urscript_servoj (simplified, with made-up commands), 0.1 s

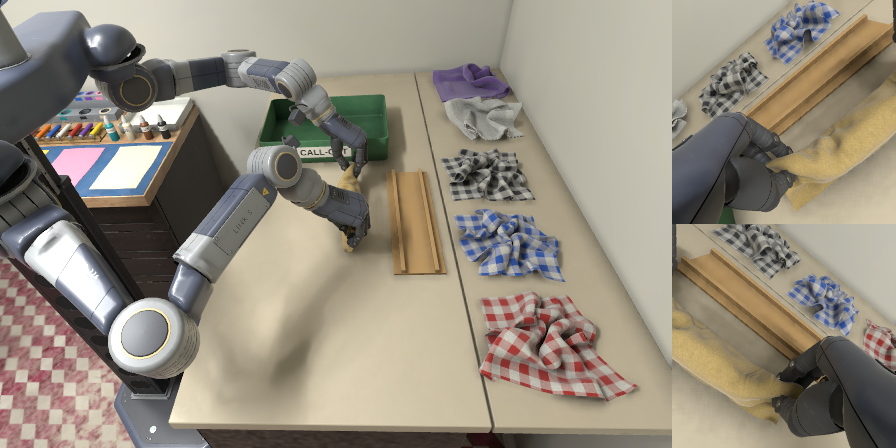R joints 29 74 -75 92 50 -76 52, 562 -49 50, -2 11 -99, 99 16 0, 0, tips 17 47 121, 23 58 127, 4 53 124, -12 48 122, -27 50 110. L joints 45 77 -79 95 59 -70 41, 563 145 49, -2 -11 -99, -99 17 0, 0, tips 17 -49 121, 24 -61 127, 3 -48 123, -12 -47 122, -28 -50 109. Torso joints 565. Base. Camera 602 -637 641, -7 71 -70, 100 4 -7
right: servoj([0.4980, 1.2981, -1.3163, 1.6059, 0.8700, -1.3274, 0.9111])
right: rq_move(255)
right: set_thumb([0.017, 0.047, 0.121])
right: set_index([0.023, 0.058, 0.127])
right: set_middle([0.004, 0.053, 0.124])
right: set_ring([-0.012, 0.048, 0.122])
right: set_little([-0.027, 0.050, 0.110])
left: servoj([0.7831, 1.3396, -1.3737, 1.6613, 1.0250, -1.2162, 0.7230])
left: rq_move(255)
left: set_thumb([0.017, -0.049, 0.121])
left: set_index([0.024, -0.061, 0.127])
left: set_middle([0.003, -0.048, 0.123])
left: set_ring([-0.012, -0.047, 0.122])
left: set_little([-0.028, -0.050, 0.109])
set_torso([0.565])
set_base([0.000, 0.000, 0.0000])

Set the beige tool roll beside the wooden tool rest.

right: servoj([0.4851, 1.2904, -1.3204, 1.5670, 0.8605, -1.3072, 0.9013])
right: set_thumb([0.020, 0.075, 0.105])
right: set_index([0.019, 0.033, 0.115])
right: set_middle([0.005, 0.043, 0.120])
right: set_ring([-0.012, 0.049, 0.122])
right: set_little([-0.027, 0.051, 0.110])
left: servoj([0.7691, 1.3393, -1.3928, 1.6295, 1.0110, -1.1859, 0.7282])
left: set_thumb([0.020, -0.075, 0.105])
left: set_index([0.019, -0.032, 0.115])
left: set_middle([0.004, -0.043, 0.120])
set_torso([0.567])
